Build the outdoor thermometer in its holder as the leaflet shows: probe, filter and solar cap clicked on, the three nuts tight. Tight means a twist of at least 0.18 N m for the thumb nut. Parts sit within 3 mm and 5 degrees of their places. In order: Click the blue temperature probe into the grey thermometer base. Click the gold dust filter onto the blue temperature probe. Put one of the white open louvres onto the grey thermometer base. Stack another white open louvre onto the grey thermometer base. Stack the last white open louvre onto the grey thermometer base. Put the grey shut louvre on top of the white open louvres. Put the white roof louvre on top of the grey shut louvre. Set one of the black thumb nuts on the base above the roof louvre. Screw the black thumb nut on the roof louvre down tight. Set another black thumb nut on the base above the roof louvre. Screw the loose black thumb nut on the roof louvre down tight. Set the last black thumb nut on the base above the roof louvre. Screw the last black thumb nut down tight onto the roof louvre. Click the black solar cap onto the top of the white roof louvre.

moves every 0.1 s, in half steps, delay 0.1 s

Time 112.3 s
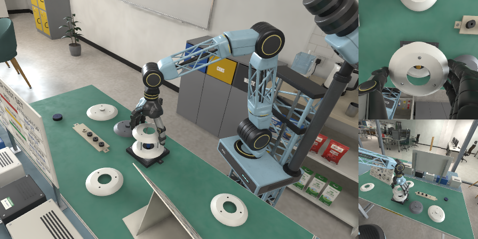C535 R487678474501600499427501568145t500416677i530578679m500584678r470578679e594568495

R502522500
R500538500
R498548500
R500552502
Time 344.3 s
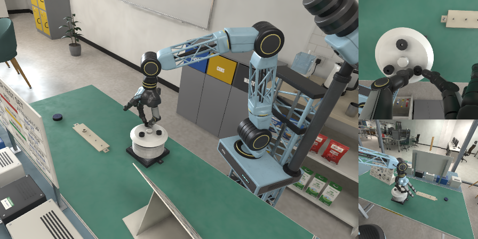C535 R484671485500600500439500579018t500477676i530625657m500519678r470625657e594568497

R502506500498584498500t500502500
R502506500498584498500m500498500
R502504500500584500500t500502500
R502504500500584500500
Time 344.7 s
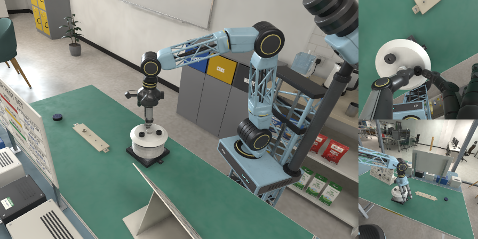C535 R484671485500600500498500600018t500478676i530625657m500519678r470625657e595568496

R502506500500584500500t500503500
R502506500500584498500
R502506500500584498500
R500506500500584500500t500504499
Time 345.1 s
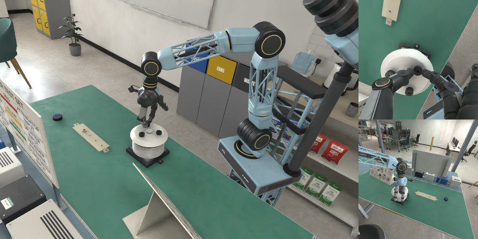C535 R484671485500600500557500582017t500478677i530625657m500518678r470625657e595568495

R502506500500578500500
R502506500500550498500
hold
Rt500504498
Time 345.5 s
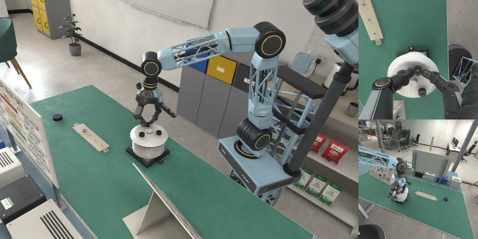C535 R484671485500600500583500556017t500478677i530625657m500519678r470625657e595568495

Rt500505498
Rt500504498m500500501
R502502502t500499498m500504500
R502498502t500495498m500509500
R500494500t500494499m500510500
R500492500500496500500t500494500m500506500
